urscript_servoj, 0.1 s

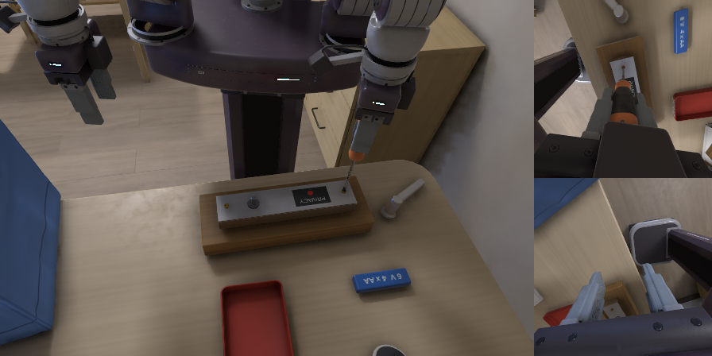R joints 12 -12 28 130 0 35 -104, 277 -237 247, -1 0 -100, -100 -3 1, 52. L joints 2 -9 29 131 0 29 79, 286 198 228, 0 0 -100, 99 -16 0, 30. Torso joints 852. Base. Camera 694 69 621, -62 -4 -79, -9 100 2
servoj([0.2175, -0.2168, 0.4900, 2.2659, -0.0025, 0.6115, -1.8211]) # right
rq_move(114) # right
servoj([0.0372, -0.1578, 0.5009, 2.2829, -0.0079, 0.5138, 1.3760]) # left
rq_move(174) # left
set_torso([0.852])
set_base([0.000, 0.000, 0.0000])

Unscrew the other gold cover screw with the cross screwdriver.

servoj([0.0379, -0.1535, 0.5019, 2.2785, -0.0114, 0.5199, 1.8920]) # left
rq_move(199) # left
set_base([0.000, 0.000, -0.0005])
